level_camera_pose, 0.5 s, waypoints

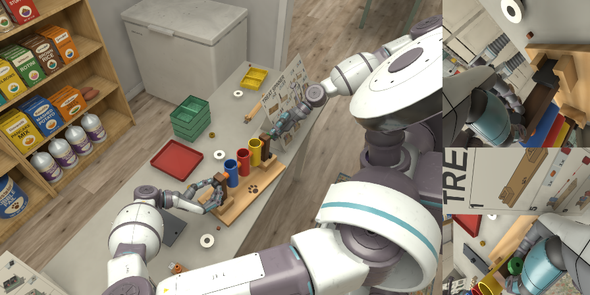R 155 922 847, -69 0 -72, -24 94 24, 20, tips 22 30 153, 23 86 155, 9 54 93. L -82 924 600, 69 0 72, -63 -49 60, 18, tips 21 -36 153, 34 -73 154, 9 -76 154. Base. Camera 1907, -4 76 65, 100 6 0
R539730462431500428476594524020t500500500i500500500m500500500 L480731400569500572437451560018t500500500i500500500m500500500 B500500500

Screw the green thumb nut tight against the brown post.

R539730462431500428475594524000t500509499i501491498m500500498 L480731400569500572437451560003t501480494i498510497m500510495
